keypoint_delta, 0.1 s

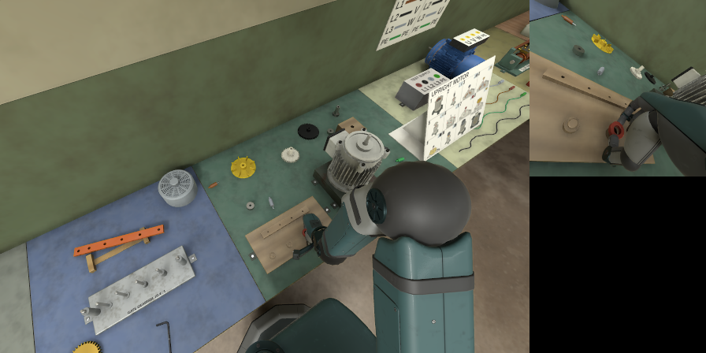R 147 811 273, 0 100 0, -7 0 100, 12, tips 18 28 107, 18 65 108, 7 44 65. Base. Head 58 58. Camera 1609, 0 85 53, 100 0 0

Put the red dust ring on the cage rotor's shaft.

R501484501499500512501500489t500506497i501492497m500501498 B500500500 E500500
